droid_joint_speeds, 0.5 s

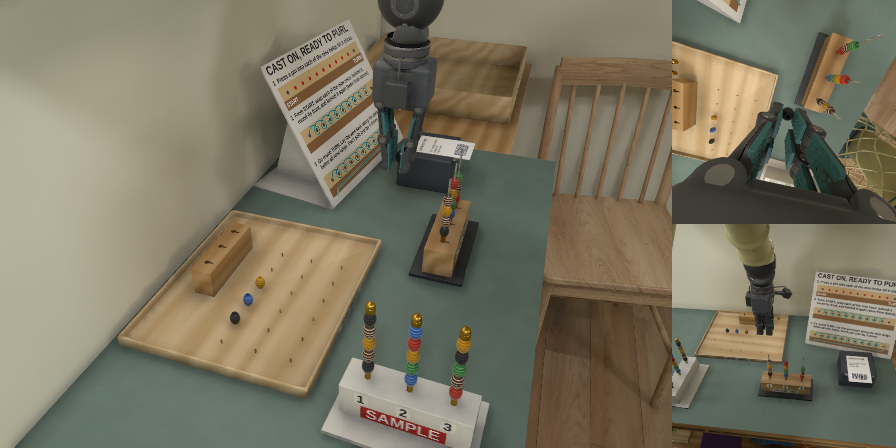R joints 151 9 3 109 -13 -42 -87, 704 -254 1018, 1 1 -100, -100 -10 -1, 15. Torso joints 602. Base. Camera 454 513 1443, 35 -75 -57, -91 -42 0

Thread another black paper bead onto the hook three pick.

[0.20, 0.25, -0.29, 0.21, -0.19, 0.05, -0.18, 0.92, 0.000, 0.000, 0.000, 0.000]
